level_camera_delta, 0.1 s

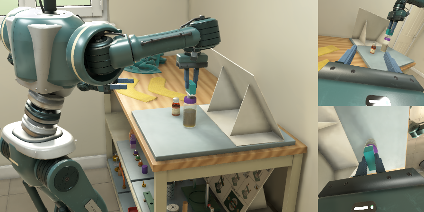R 127 498 1516, -1 100 -1, -97 -1 -23, 22. L -134 566 1734, 96 -7 -26, -27 -1 -96, 80. Base. Camera 692, 0 36 93, 100 -1 0

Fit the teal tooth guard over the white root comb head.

R500504500500500500493 L500500500 B500500500
